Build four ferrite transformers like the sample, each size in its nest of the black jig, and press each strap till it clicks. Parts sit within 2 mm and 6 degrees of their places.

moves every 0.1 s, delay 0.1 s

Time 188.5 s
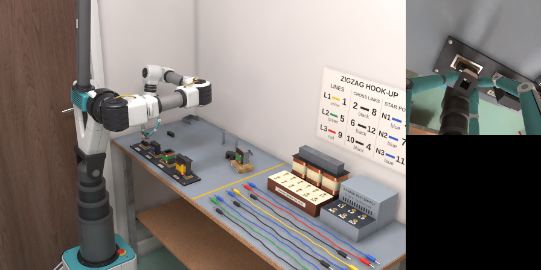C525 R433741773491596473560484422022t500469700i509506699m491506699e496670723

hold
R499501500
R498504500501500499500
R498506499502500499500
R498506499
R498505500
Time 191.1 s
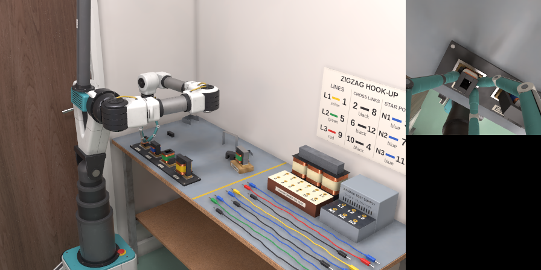C525 R432747771492600503559507420022t500469700i509506699m491506699e504672710

R499508500500500500500
hold
hold
hold
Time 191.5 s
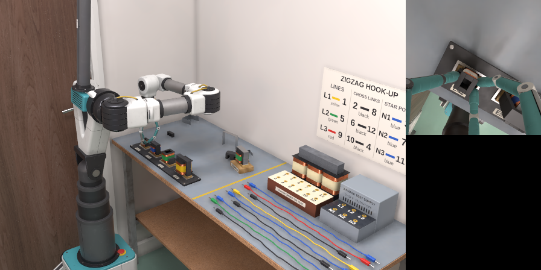C525 R433749771492600504559508420022t500469700i509506699m492506699e504673710

Rt500506499i500499500m503495499
R499499501t500502500i500499500m501498500
Rt500499500i501500500m499500500
R499497501t500499500i501500500m498501500
R499490500t500499500i502501500m498501500
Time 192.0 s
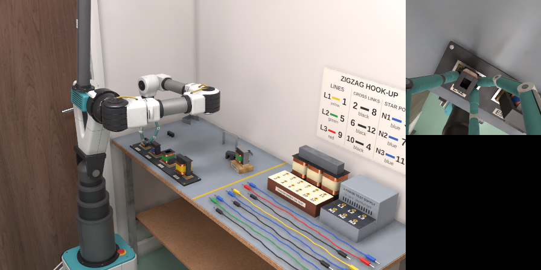C525 R433749771492600503559507420025t500467701i510507700m491507699e504673710

R499483501500501500500t500498500i502501500m497501500
R502480506500507500500t500495500i506503500m494503500
R507482512499515499500t500491499i515508500m484508500
R512486520498522499500t500490499i518510500m481510500
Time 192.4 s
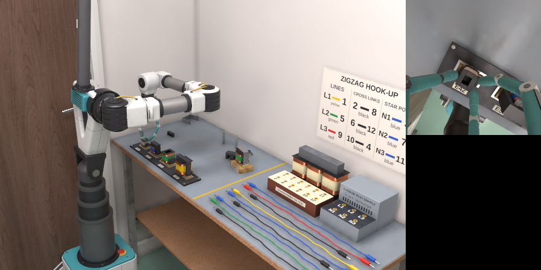C525 R433744772492600504556507417036t500463701i515510700m485509699e504670710

R515490525497527499500t500495499
R518494529497531499500t500500499
R519496532497533499500t500504500
R521497534498535499500t500504500
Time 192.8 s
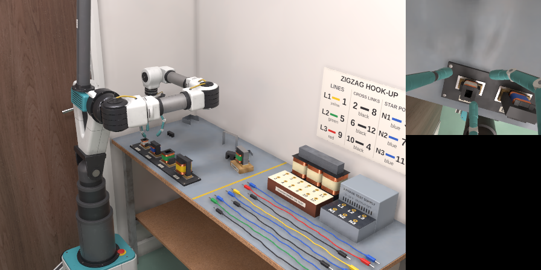C525 R438741779494600503532505405065t500456699i531518700m469518699e503669712

R522498535498536499500t500504500
R522498536498537498500t500504500
R523499536498538498500
R522500535499537498500
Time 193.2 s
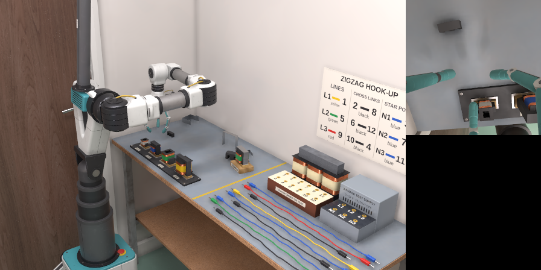C525 R446741790495600502492501400062t500461699i531519700m468518699e500668717

R521502534499536498500
R520505532499534498500
R519507530499532498500
R516511526499530498500
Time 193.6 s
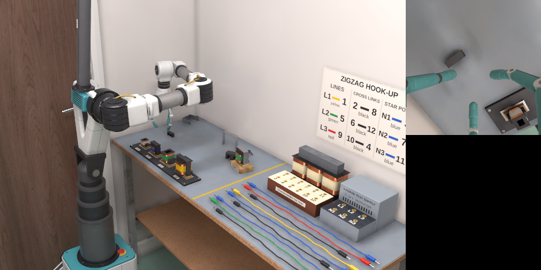C525 R453741801498600501452500412061t500463699i531519700m468518699e497667722

R513514521500527498500
R508516514500521499500
R504515508500515499500
R501511504
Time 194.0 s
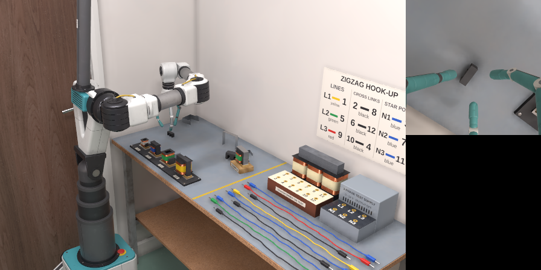C525 R459746809499600500426499433061t500463699i531519700m468518699e493670727

R499505502501504499500
hold
hold
hold
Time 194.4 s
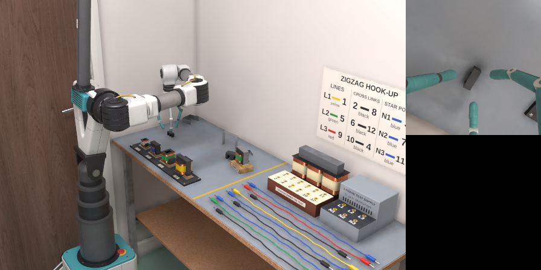C525 R459749810500600501422500437061t500463699i531519700m468518699e493670727

R499506500499500500500t500503500i497498500m502499500
R498513500t500508500i492495500m507496500
R498518500t500502500i498499499m501499500
R498517501t500505499i493496498m507496499
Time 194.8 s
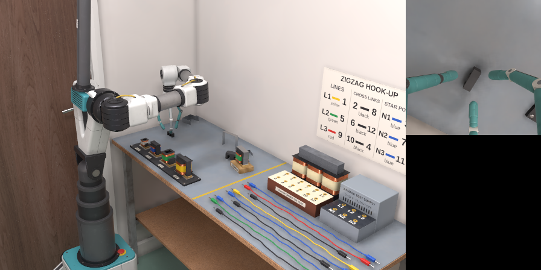C525 R459750810500600500422500437053t500467700i528516700m471517699e493671727

R499511501t500503500i497498500m502499500
Rt500504500m504498500
Rt500504501i498499501m503498501
Rt500503499i496498499m504498499
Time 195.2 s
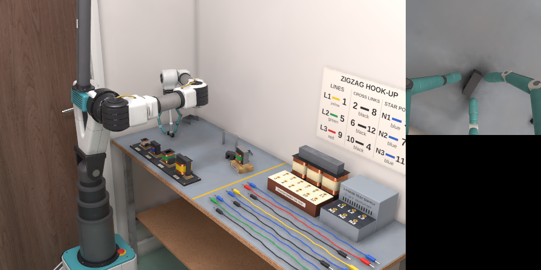C525 R459755810500600500422500437043t500472699i523514699m475514699e492674728

Rt500508498i489494497m510494497
Rt500501500i501500500m500499500
Rt500503501i498498501m503498501
Rt500503501i499499501m503498501
